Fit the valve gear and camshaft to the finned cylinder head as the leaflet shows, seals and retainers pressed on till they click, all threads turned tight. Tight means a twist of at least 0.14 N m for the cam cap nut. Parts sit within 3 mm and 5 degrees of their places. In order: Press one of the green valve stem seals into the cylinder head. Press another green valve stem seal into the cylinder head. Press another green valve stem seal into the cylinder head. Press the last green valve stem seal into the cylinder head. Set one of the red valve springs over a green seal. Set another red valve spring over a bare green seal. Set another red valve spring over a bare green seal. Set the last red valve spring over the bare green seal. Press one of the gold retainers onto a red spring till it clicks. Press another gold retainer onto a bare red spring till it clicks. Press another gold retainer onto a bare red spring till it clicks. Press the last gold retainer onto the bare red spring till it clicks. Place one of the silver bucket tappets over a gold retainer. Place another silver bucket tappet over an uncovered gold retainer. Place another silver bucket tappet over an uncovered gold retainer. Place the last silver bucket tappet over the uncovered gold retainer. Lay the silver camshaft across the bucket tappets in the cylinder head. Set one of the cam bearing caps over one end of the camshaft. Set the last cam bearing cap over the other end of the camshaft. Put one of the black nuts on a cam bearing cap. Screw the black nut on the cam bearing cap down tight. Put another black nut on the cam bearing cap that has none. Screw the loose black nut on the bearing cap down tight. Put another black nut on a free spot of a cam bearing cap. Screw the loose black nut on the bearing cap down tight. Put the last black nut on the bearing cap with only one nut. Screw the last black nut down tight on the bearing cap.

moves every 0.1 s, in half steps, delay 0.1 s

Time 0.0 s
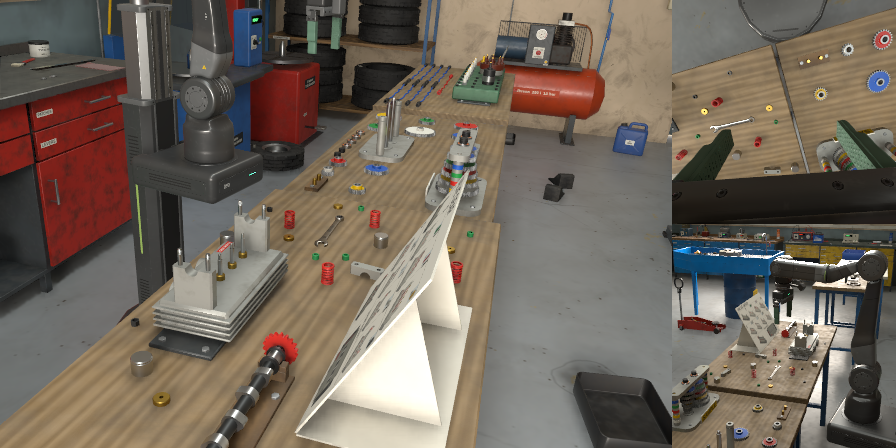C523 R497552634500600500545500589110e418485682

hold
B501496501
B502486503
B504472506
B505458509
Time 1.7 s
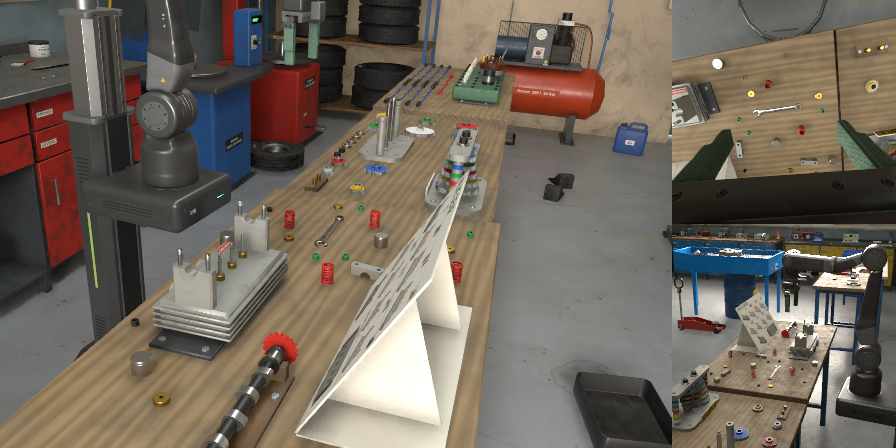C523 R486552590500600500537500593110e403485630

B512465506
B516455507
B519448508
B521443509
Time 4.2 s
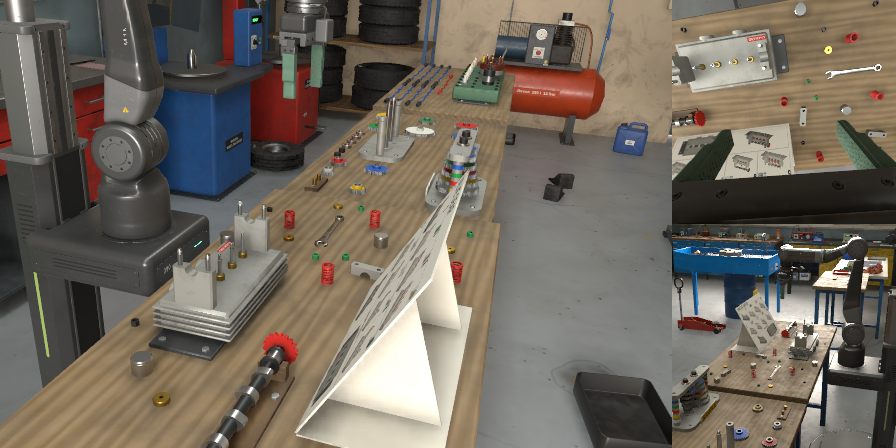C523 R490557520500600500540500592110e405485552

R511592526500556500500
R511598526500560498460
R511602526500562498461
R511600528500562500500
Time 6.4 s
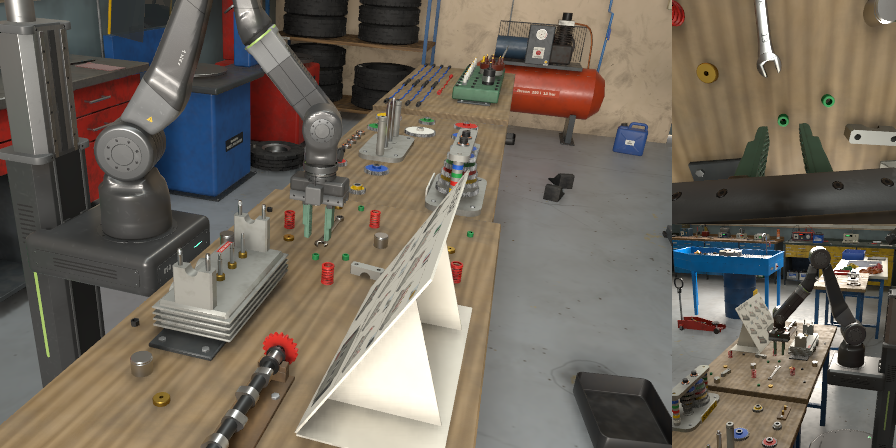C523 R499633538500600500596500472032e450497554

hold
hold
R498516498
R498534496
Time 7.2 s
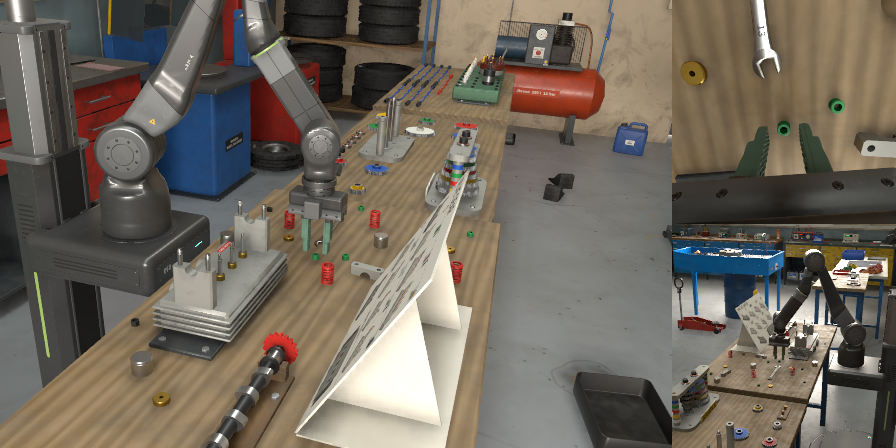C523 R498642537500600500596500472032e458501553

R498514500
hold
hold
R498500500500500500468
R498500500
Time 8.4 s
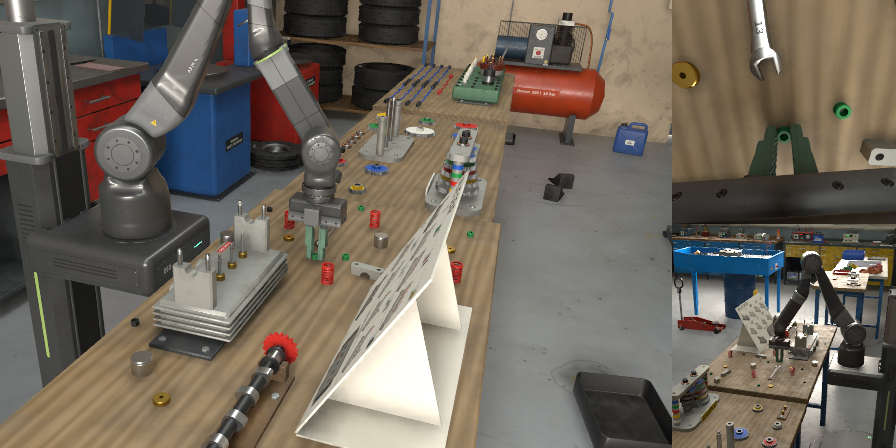C523 R498644537500600499596500472014e460502554

R498456498
R494430492
R487412482
R477404469
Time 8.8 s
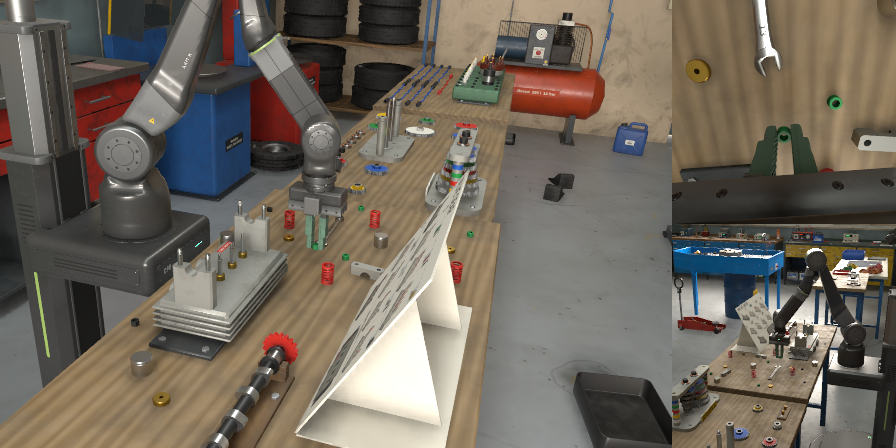C523 R498636537500600499596500472014e453498553

R469406457
R465410449
R462412445
R456422437
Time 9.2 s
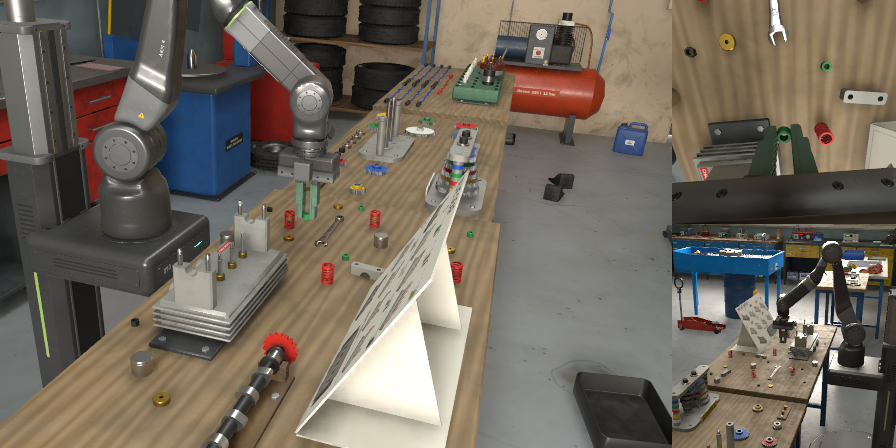C523 R492616528500600500596500472014e433490550

R452434429
R446452420
R441470414
R439490410
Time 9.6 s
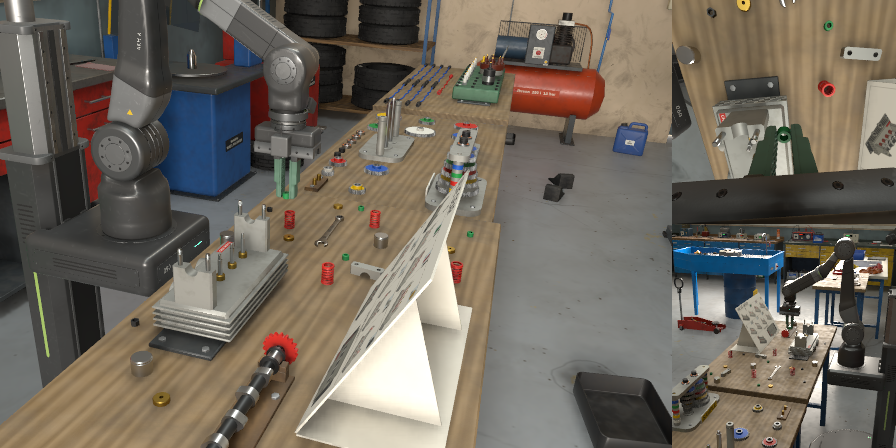C523 R481601511500600500596500472014e416486548

R439504410
R439516410
R439524410
R439528410
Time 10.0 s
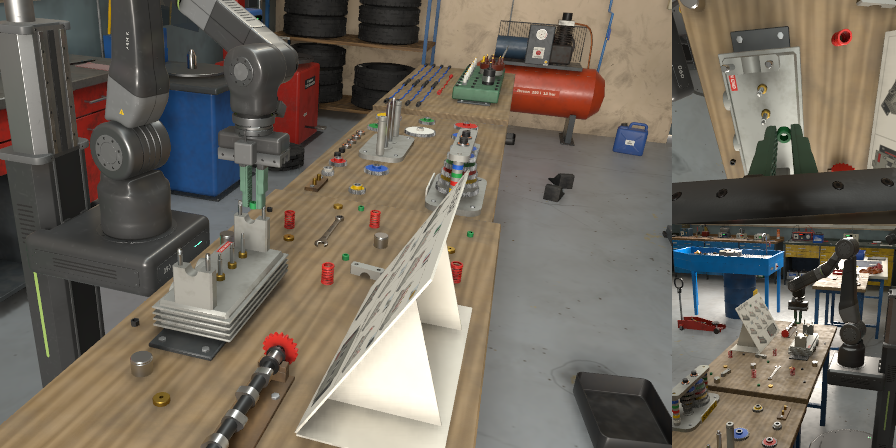C523 R468602492500600500596500472014e416487543

R441530412
R450536425
R462542443
R479544469
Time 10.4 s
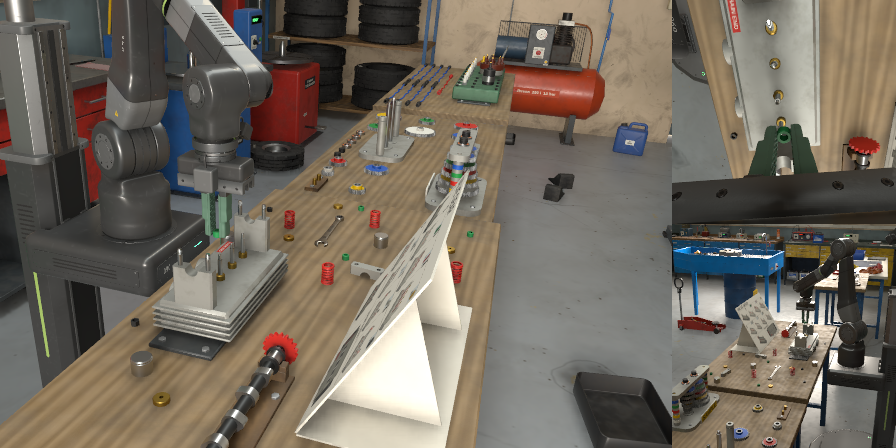C523 R456608475500600500596500472014e421489533

R494542490
R500526502
hold
hold
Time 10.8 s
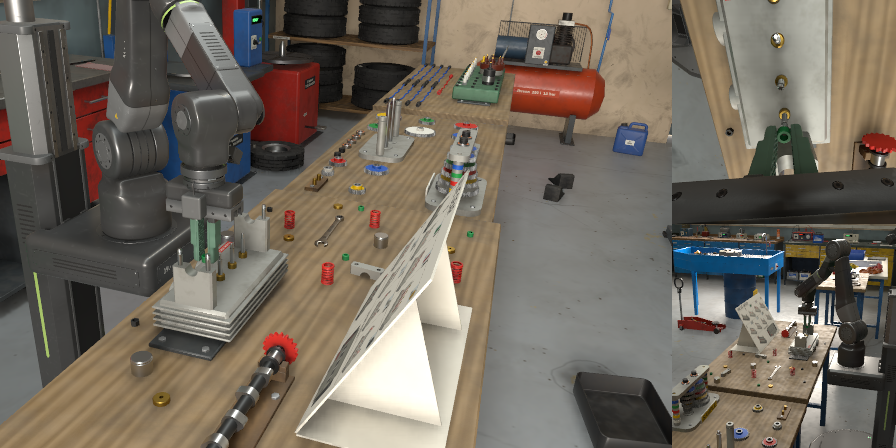C523 R455615473500600500596500472014e424490529

hold
hold
hold
R500500502
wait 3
R500510502
R500520502
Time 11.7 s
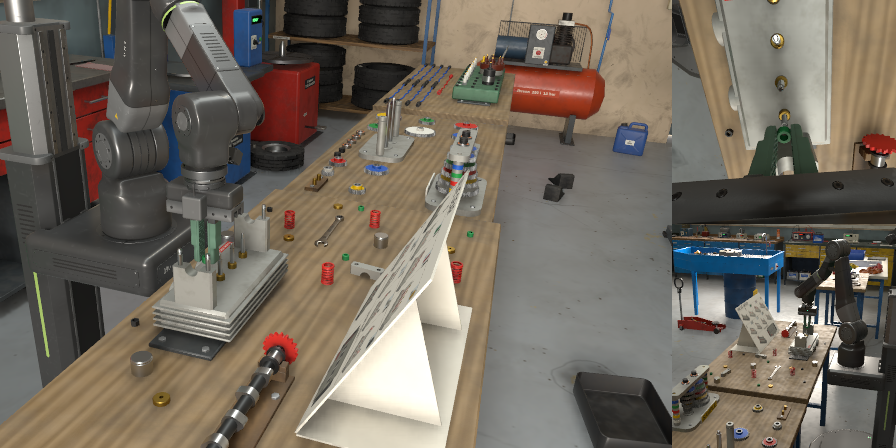C523 R455616473500600499596500472014e424490529

R500524502
R502520500498500500500
R500512502
hold
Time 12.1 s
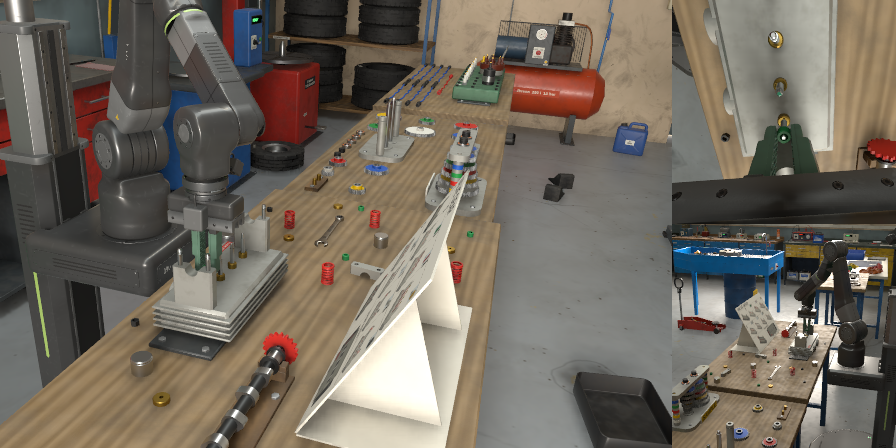C523 R455620473499600499596500472014e427491527

hold
hold
R500510502
R500522502
R500528502
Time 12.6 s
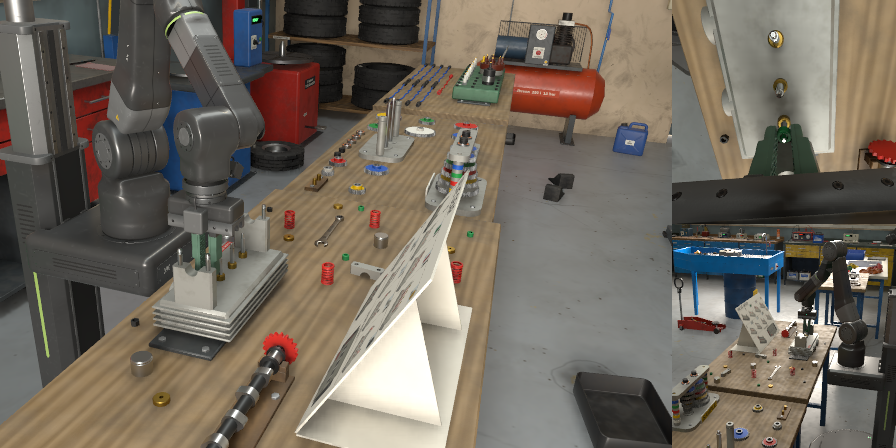C523 R455623473499600499596500472014e428492525

R500526502
R500524502
R500518502
R500516502
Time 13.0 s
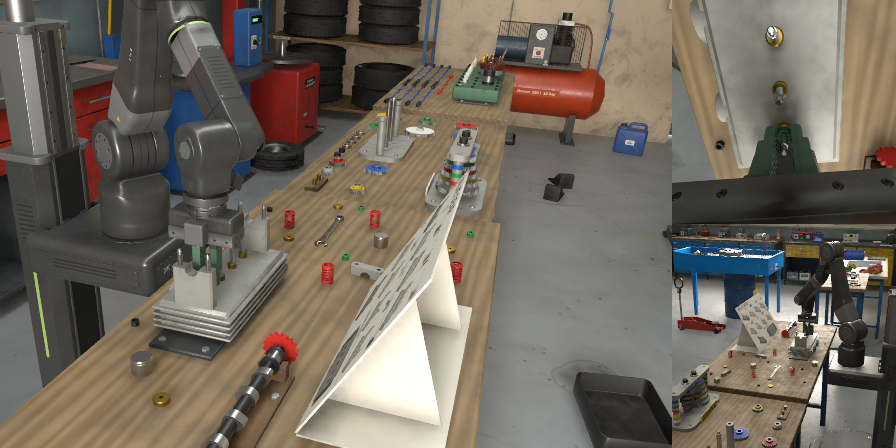C523 R455626473499600499596500472014e431494523

R500514502
R500506502
R500500502
R500498502
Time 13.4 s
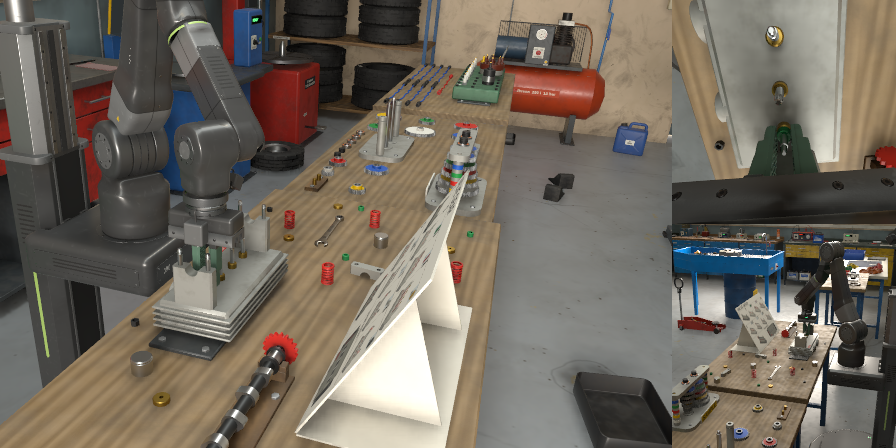C523 R455626473499600499596500472014e431494523

hold
hold
R500498502500500500512
hold
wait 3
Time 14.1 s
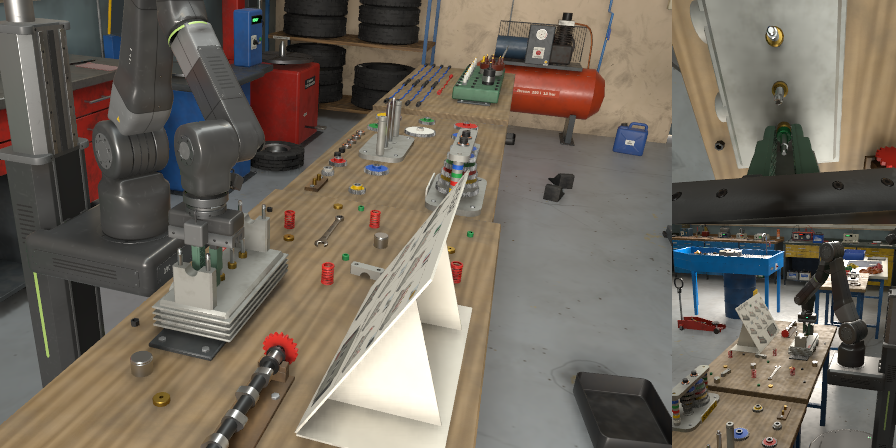C523 R455626473499600499596500472025e430494523

R500498502
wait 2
R500478502
R500454502
R502424506
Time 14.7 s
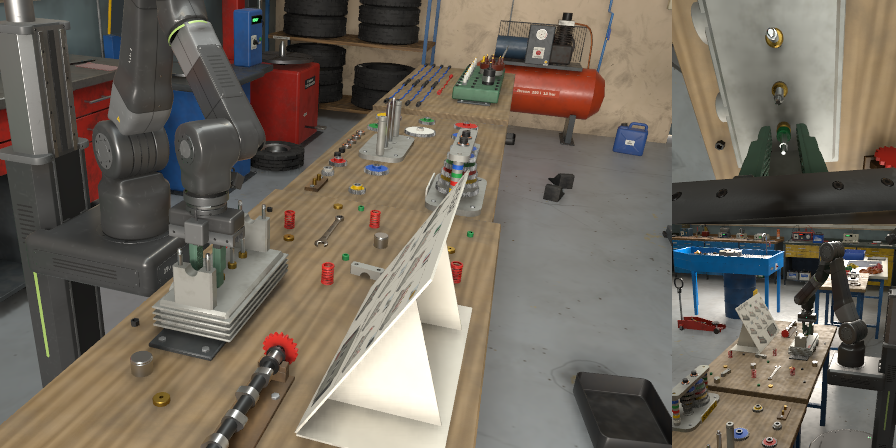C523 R455625473499600499596500472026e429493524

R510408514500500500506
R531414539
R552436563
R568460580
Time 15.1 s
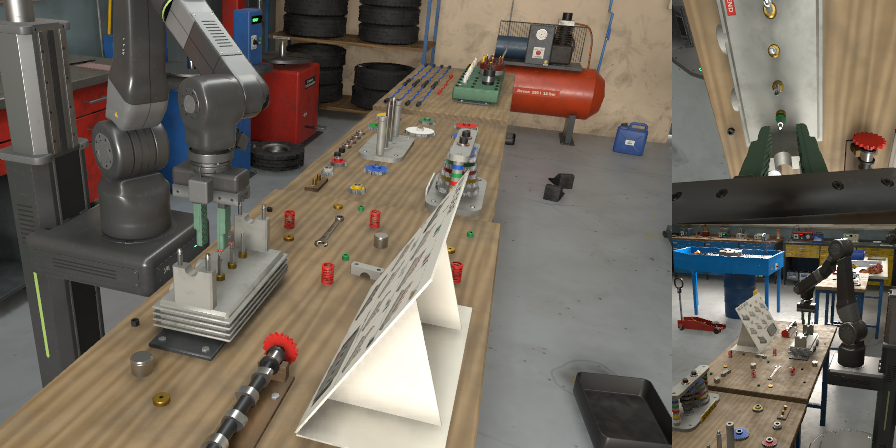C523 R458608476500600499596500472027e420488535

R575480586
R577494588
R577502590
R577514590
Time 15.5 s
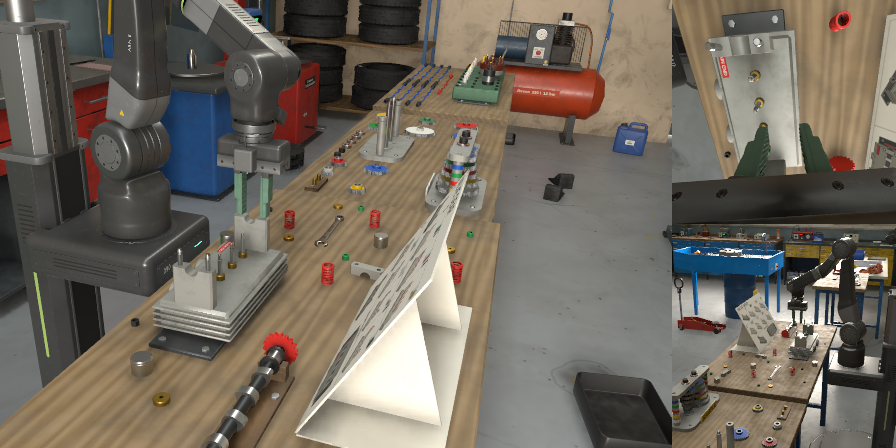C523 R475602496499600498596500472032e420487544

R577524588502500498500
R575534586
R572542584
R570550580
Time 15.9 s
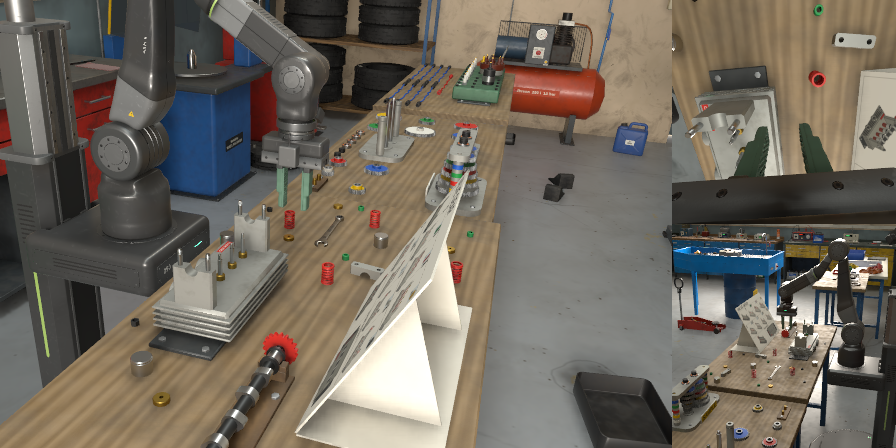C523 R490606512499600499596500472032e427488546

R568556578
R566560578
R566560576
R558560568
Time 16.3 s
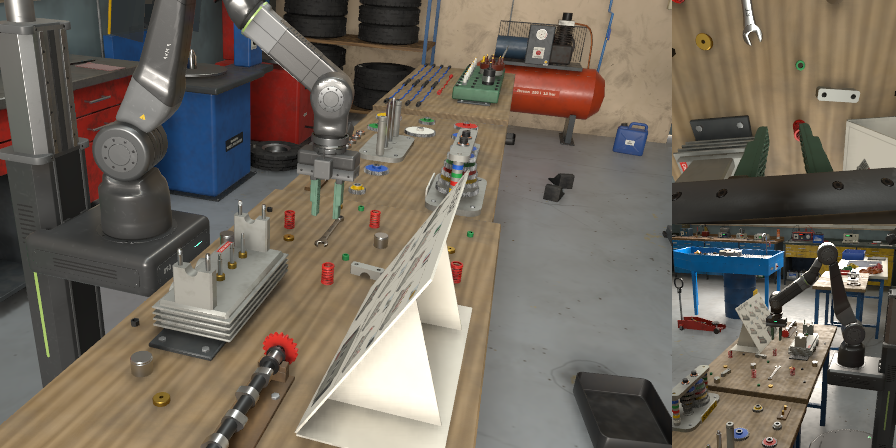C523 R506619530499600499596500472032e446495552

R548560555
R527556531
R510546512
R498526502
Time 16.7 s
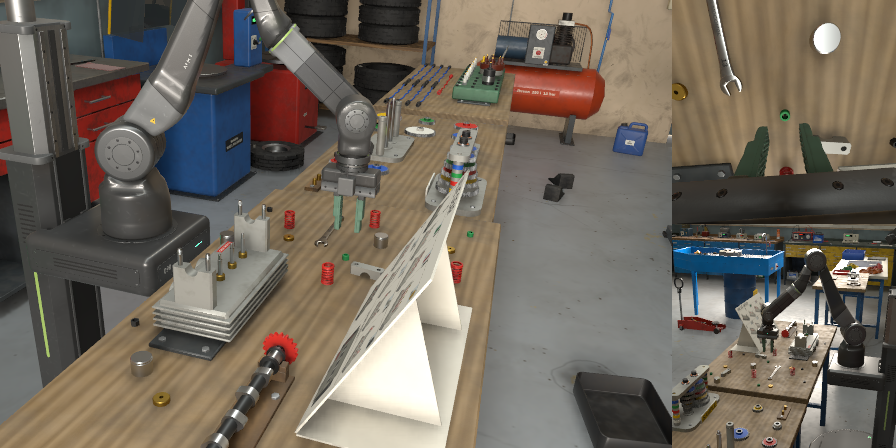C523 R515629540499600499596500472032e456500555

R496508500
R498500500502500500500
hold
hold
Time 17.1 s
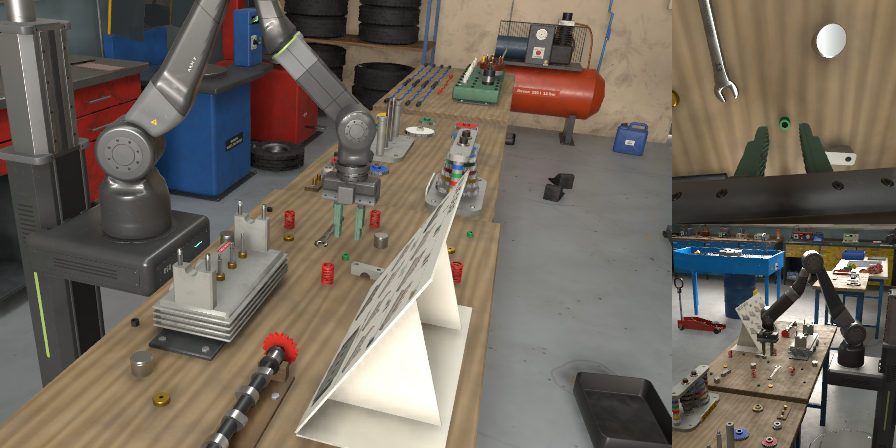C523 R515633540500600499596500472032e459502555

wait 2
R496498498
hold
R496498498
hold
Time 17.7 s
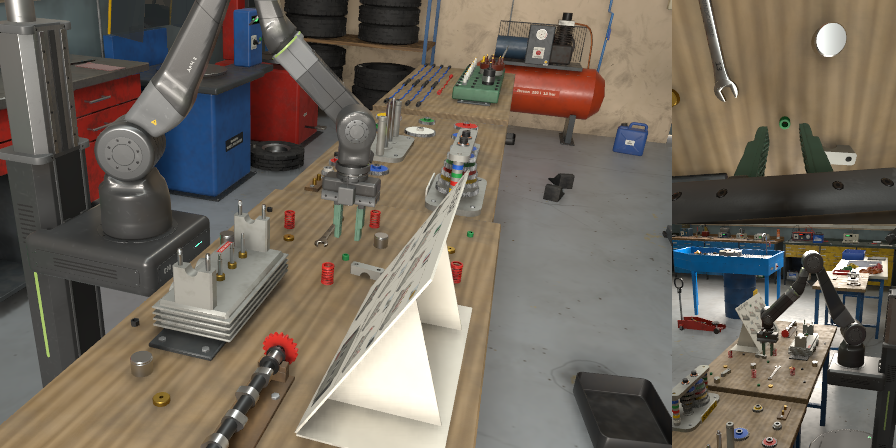C523 R514633540499600500596501472032e459502555

hold
hold
R498514496
R498528494
R496538492
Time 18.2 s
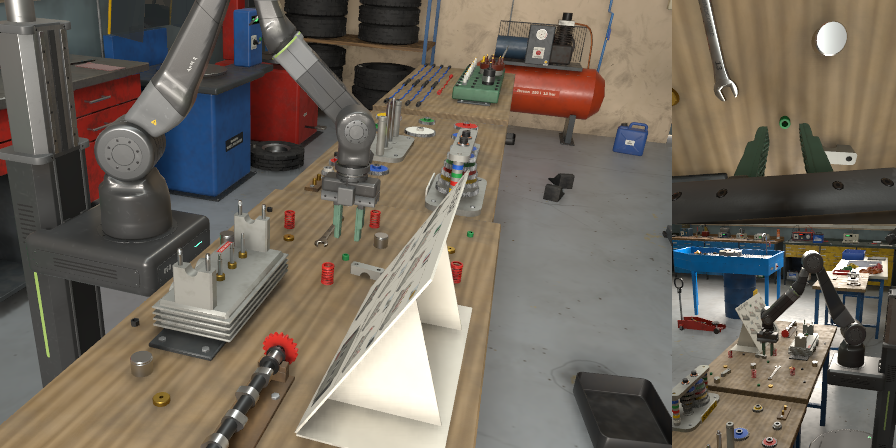C523 R514635539499600500596501472032e461503554

R498538494500500498500
R498536496
R498528500
R496514500
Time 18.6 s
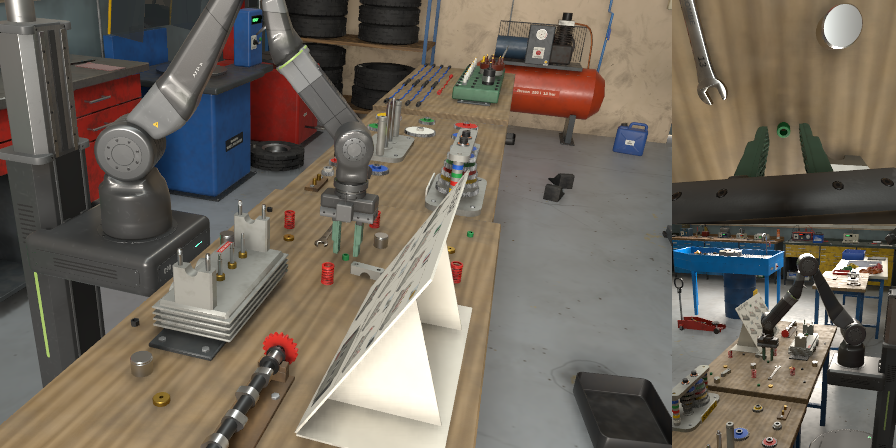C523 R514642538500600500596500472032e465506554

R496504500
hold
R498498500500500500468
hold
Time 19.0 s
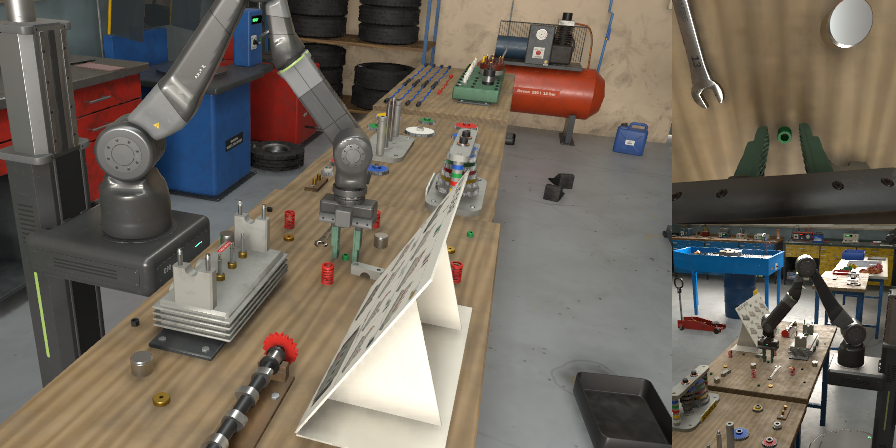C523 R514644538500600500596500472032e467507554

hold
hold
hold
hold
hold
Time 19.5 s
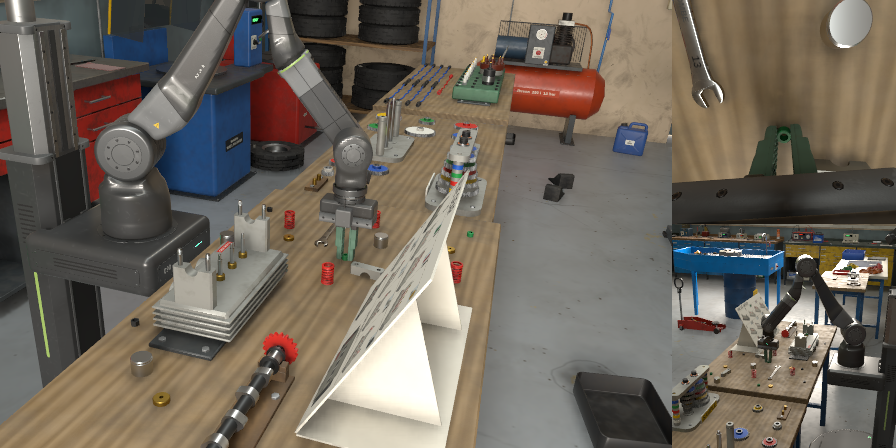C523 R514644538500600500596500472013e467507554

hold
R498478500
R496454498
R486428486
R471416471
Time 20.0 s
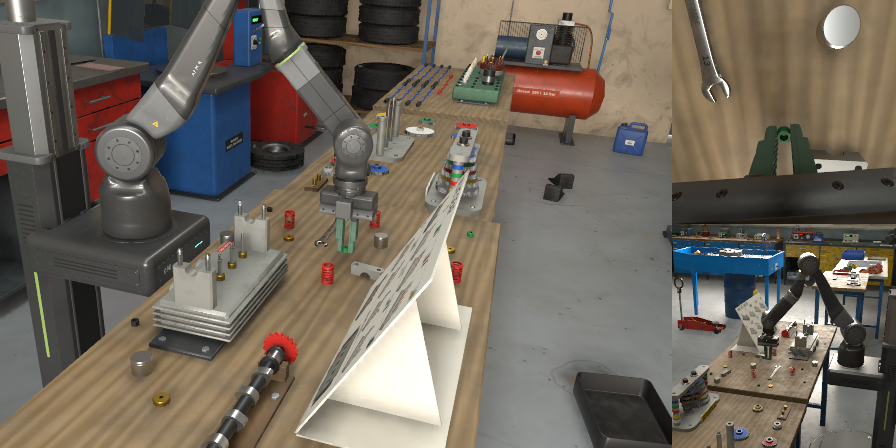C523 R513636538500600500596500472013e460502553

R451414453
R438422440
R432428434
R432430434
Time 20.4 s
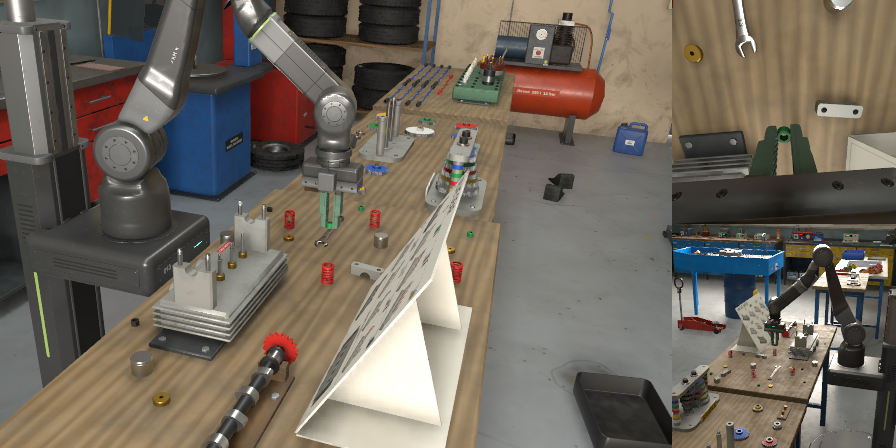C523 R503621528500600500596500472013e446495550

R430434432
R426440430
R424448426
R422458422
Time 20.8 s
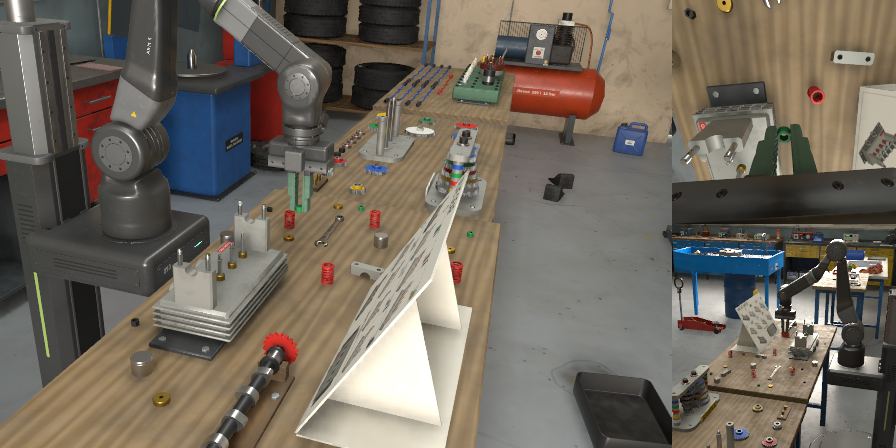C523 R488607513501600500596499472013e428489547

R420476420
R418492418
R418508418
R420522420
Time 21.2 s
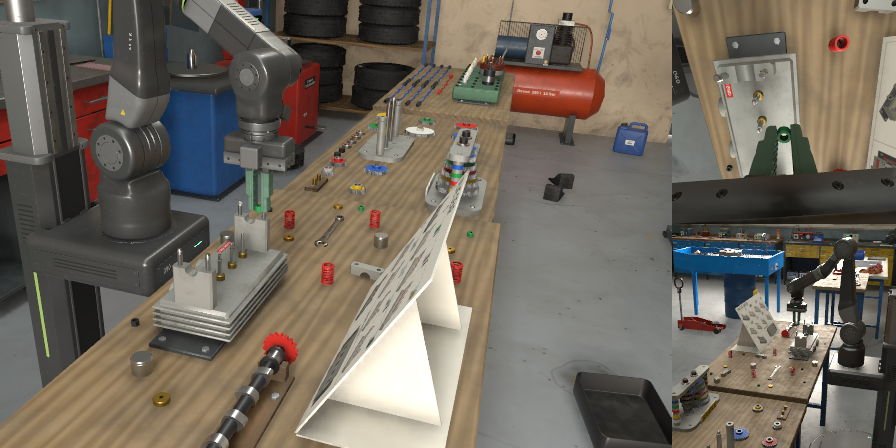C523 R469603494501600500596500472013e416487544

R434536434
R451546451
R473550473
R492544490
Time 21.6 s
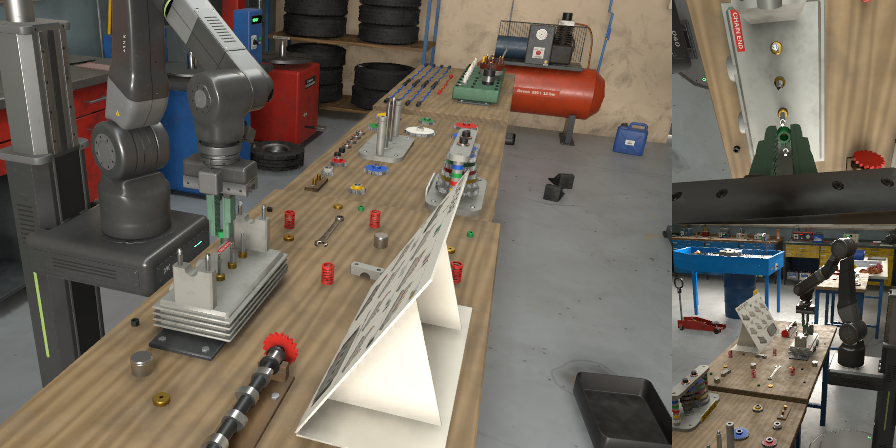C523 R458611484500600500596500472013e419487539

R500528500
hold
hold
hold
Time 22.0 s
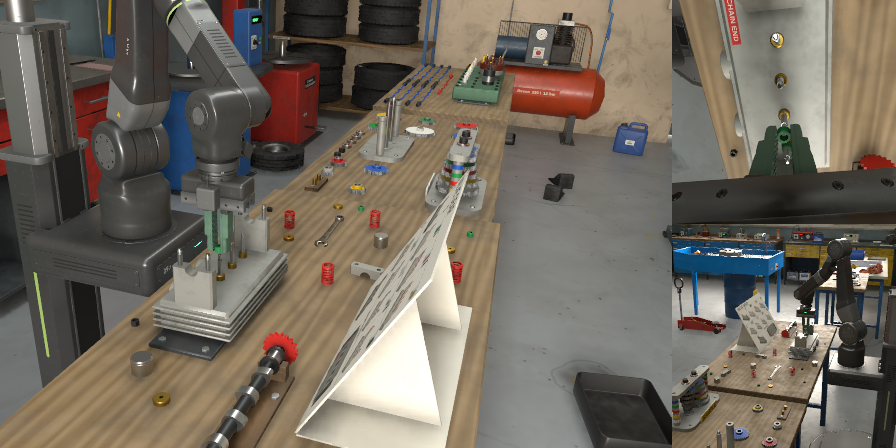C523 R458616483500600500596500472013e423489535

hold
hold
R502500502
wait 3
R498508502
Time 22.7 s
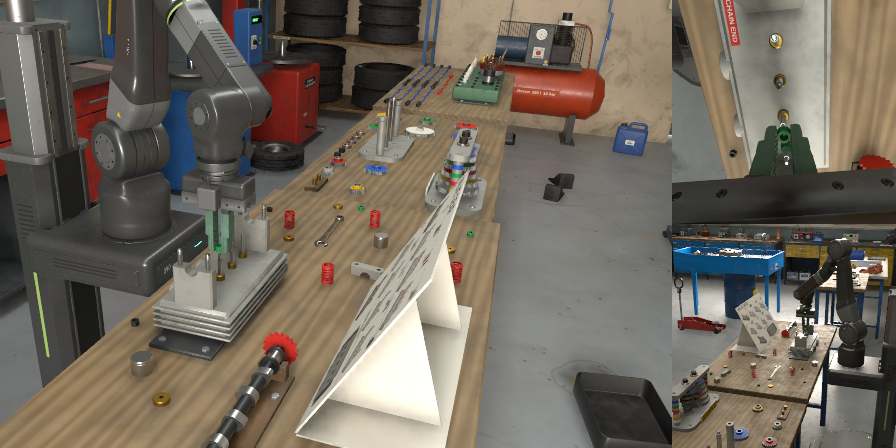C523 R458616484500600500596500472013e423489535

R498518502
R500524502
R500522502
R498514502
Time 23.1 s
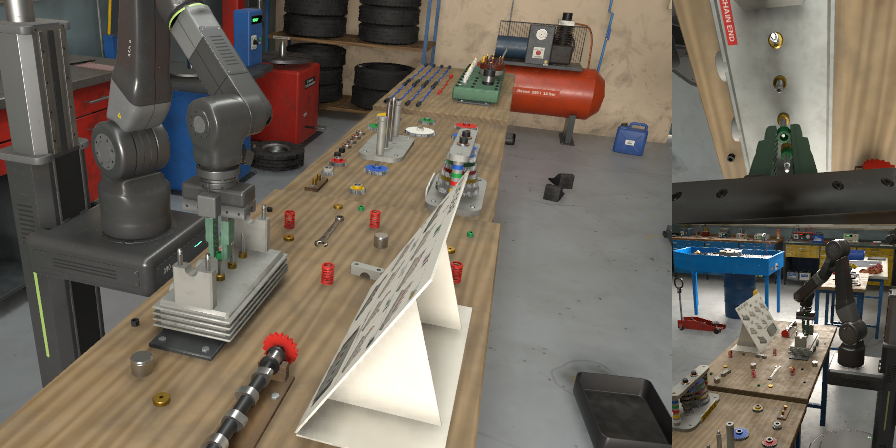C523 R458620484500600500596500472013e425490533

hold
hold
R498500502
R498494502
R498492500
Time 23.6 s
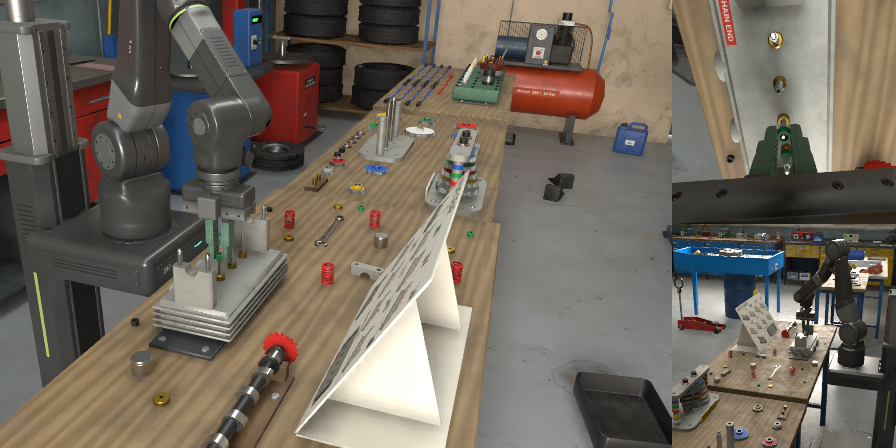C523 R458620484500600500596500472013e425490533

hold
R500500500
R500500502
hold
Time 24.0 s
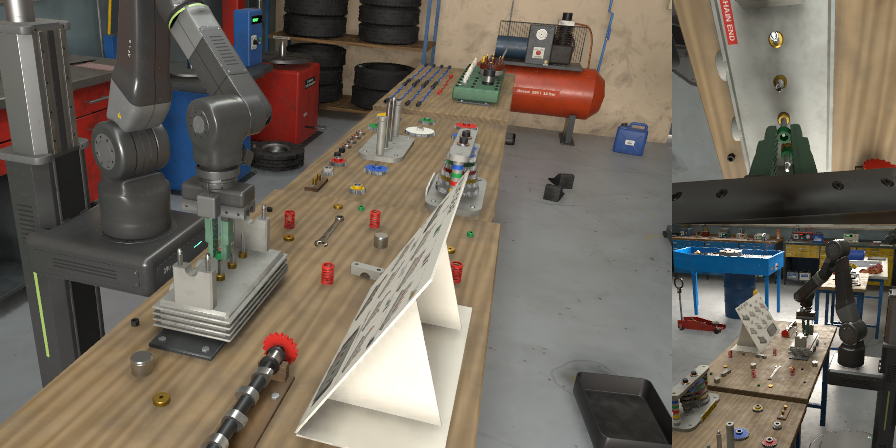C523 R458619484500600500596500472013e425490533

hold
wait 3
R500502500
R500508500
R498510502
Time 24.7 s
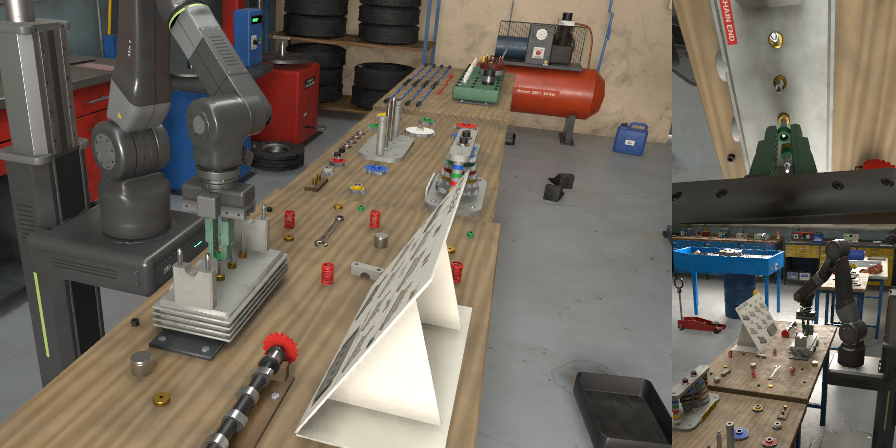C523 R458619484500600500596500472013e425490533

R498508502
hold
hold
hold
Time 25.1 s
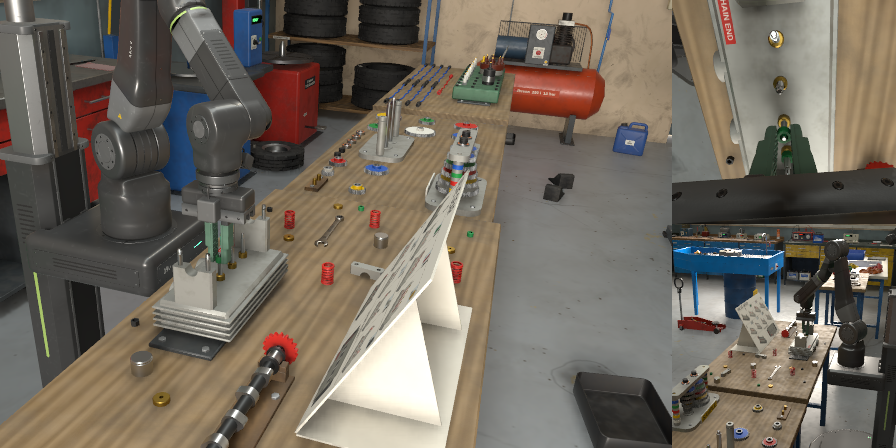C523 R458621484500600500596500472013e426490532

R500510502
R500520502
R500526502
R500526500
R498524500
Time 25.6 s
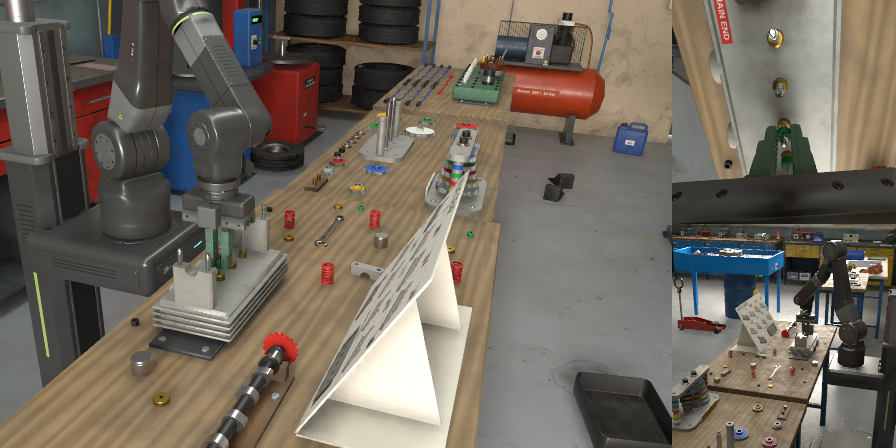C523 R458625484500600500596500472013e430492529

R498520500
R500514502
hold
R500506502
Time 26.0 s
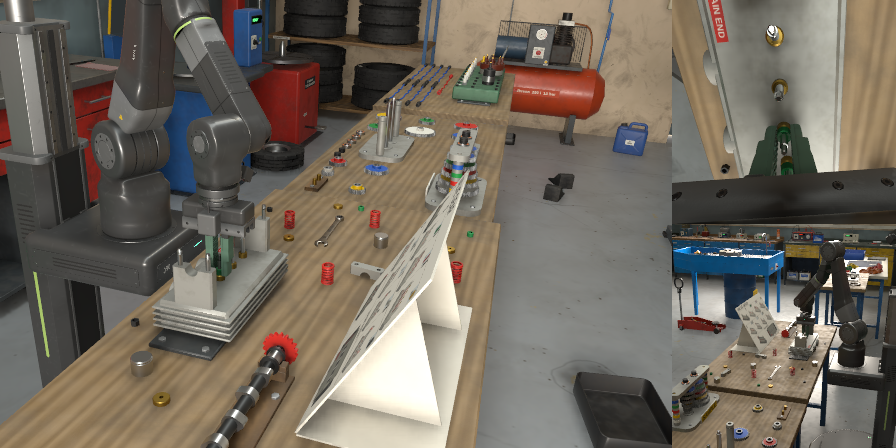C523 R458627484500600499596500472013e431492528

R500498502
R500496502
hold
hold
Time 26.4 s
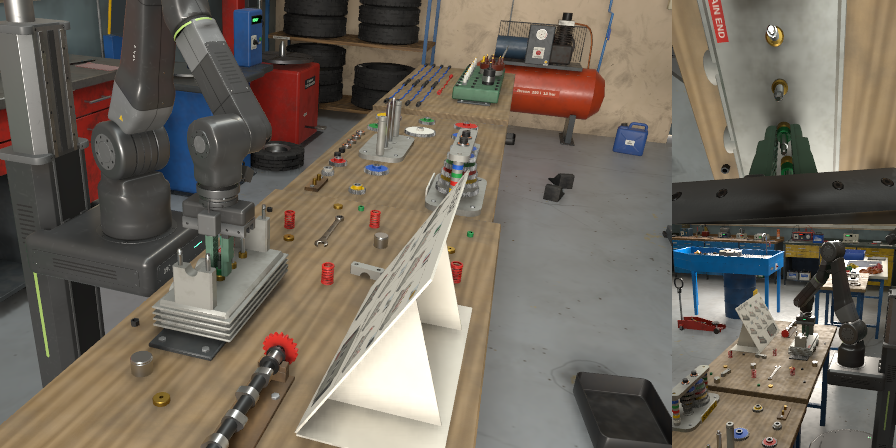C523 R458627484500600500596500472013e430492529

R500498502
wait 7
R500500502500500500512
hold
hold
hold
hold
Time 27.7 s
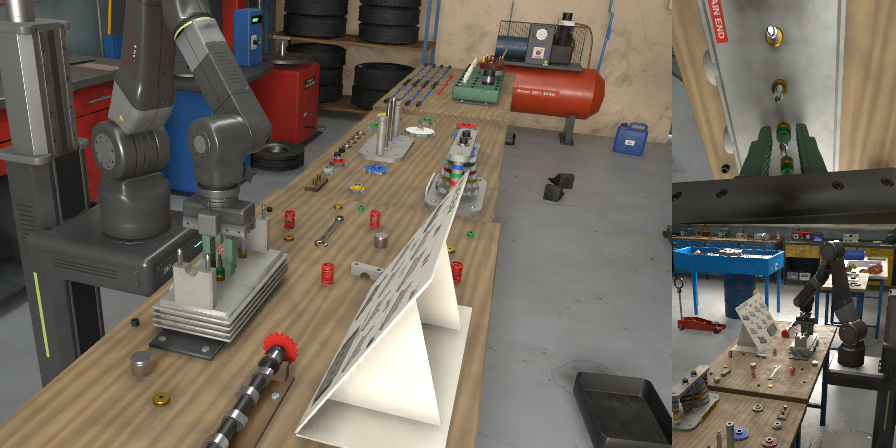C523 R458627484500600500596500472025e430492529

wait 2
R498494500
R498478500
R500456502
R502430506
R504410512500500500507
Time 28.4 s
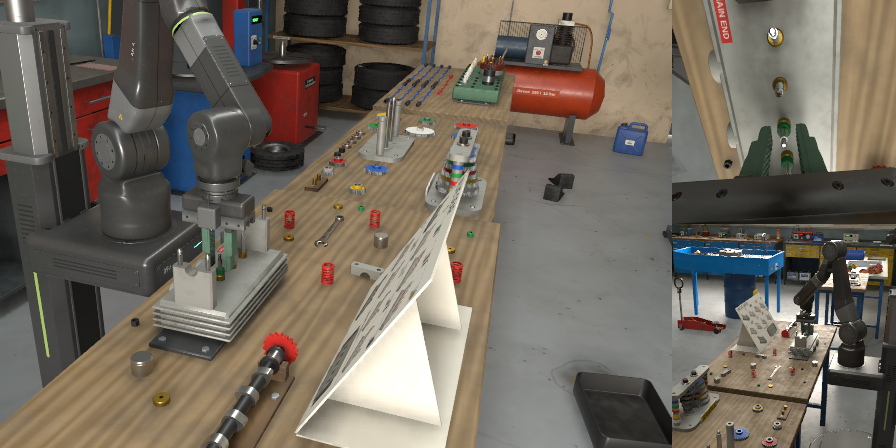C523 R458620484500600500596500472025e424489534

R515410534
R530422559
R542442579
R549460589
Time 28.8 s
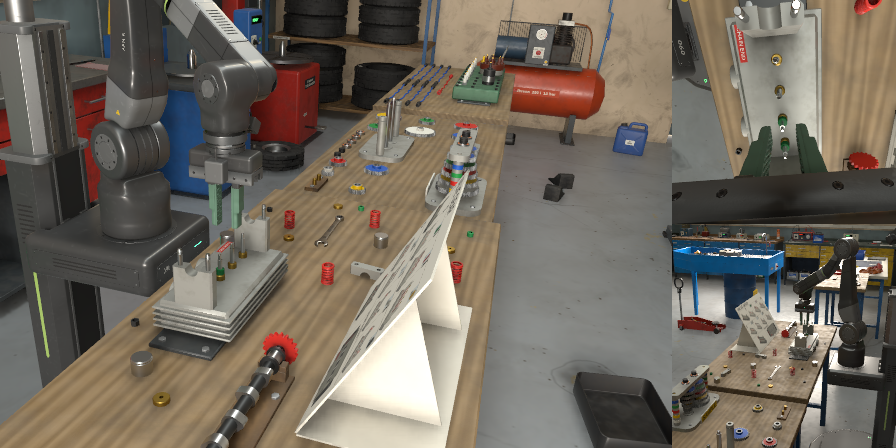C523 R462604490500600500596500472025e415486544

R551474595
R551484599
R553494599
R553502599
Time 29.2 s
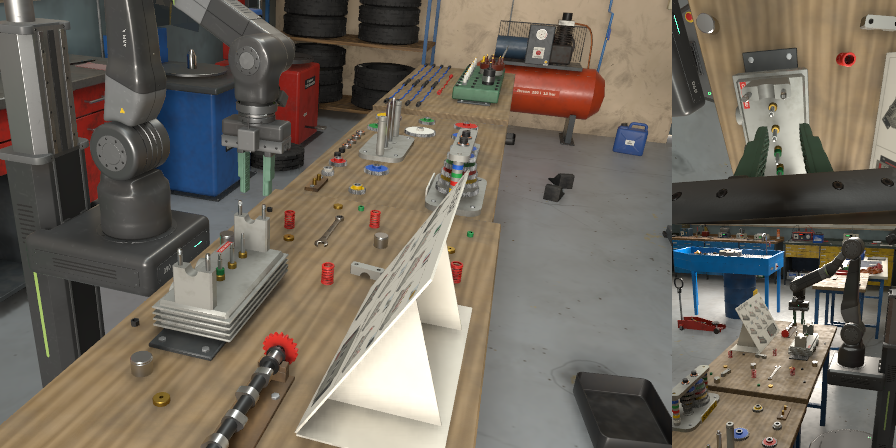C523 R472598510499600499596500472032e409485550

R553512599
R553518599
R553526597
R553530597
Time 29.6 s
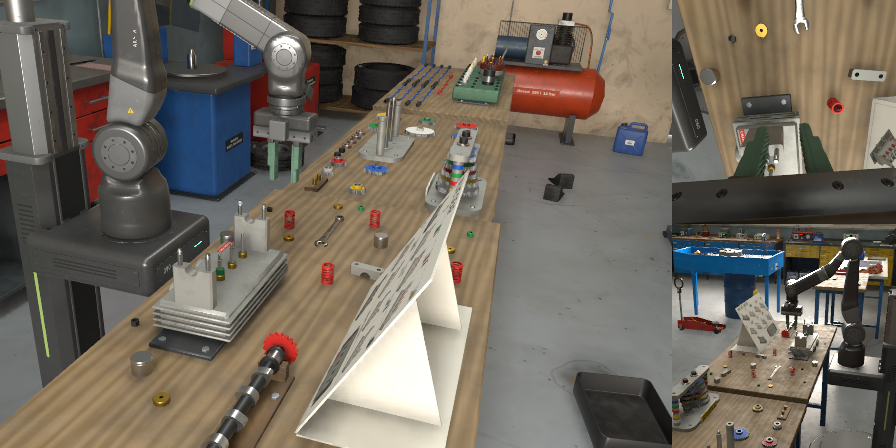C523 R483599530499600499596500472032e412486552

R551534595
R551534595
R551534595
R551534595
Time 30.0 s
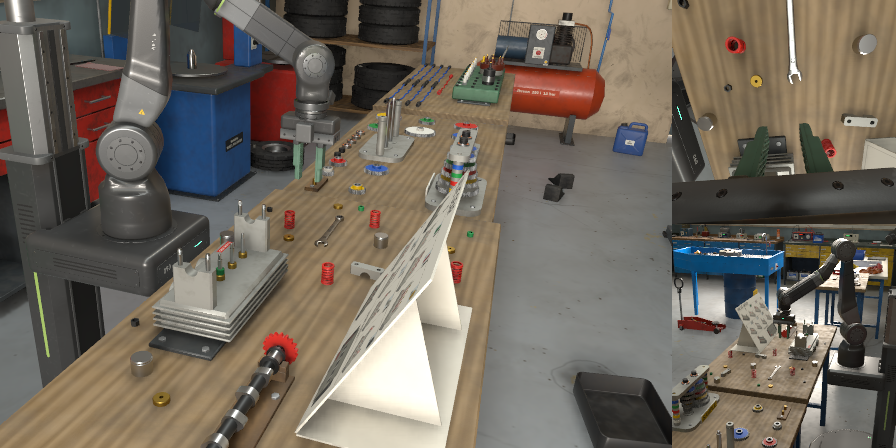C523 R494606550499600499596500472032e424487556

R551536595
R551536595
R551536595
R551534595
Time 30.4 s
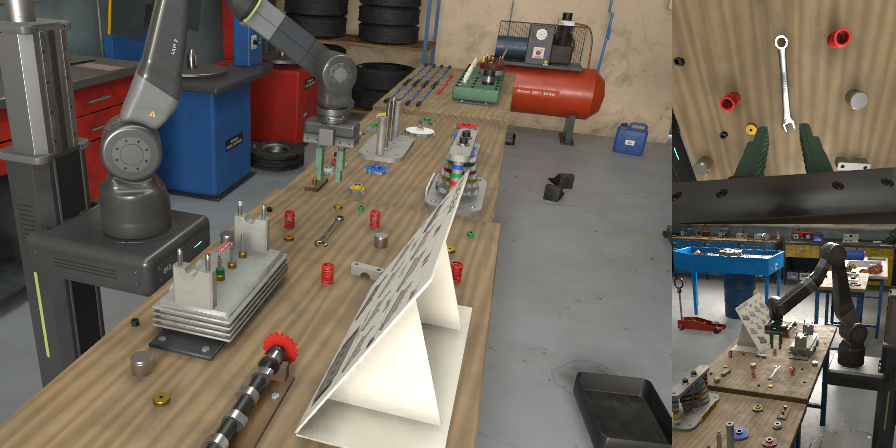C523 R506613573499600499596500472032e440493568

R549534593
R549534593
R549534593
R549534591
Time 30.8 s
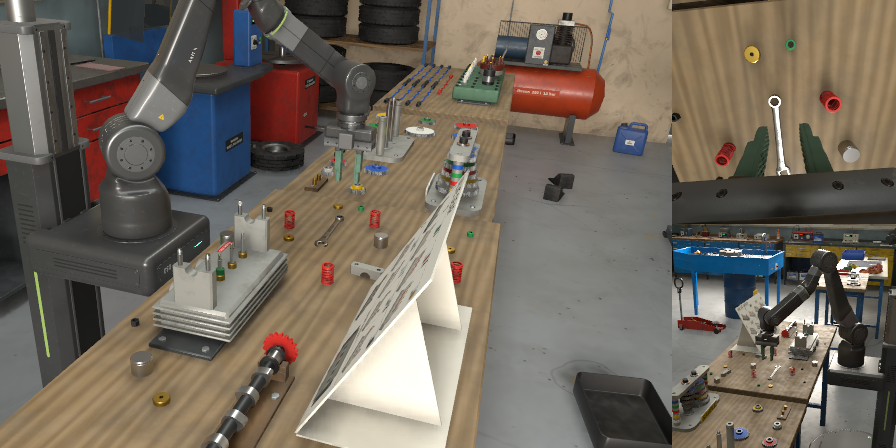C523 R517621593499600499596500472032e452501579

R542536581
R534538567
R519540537
R506538512
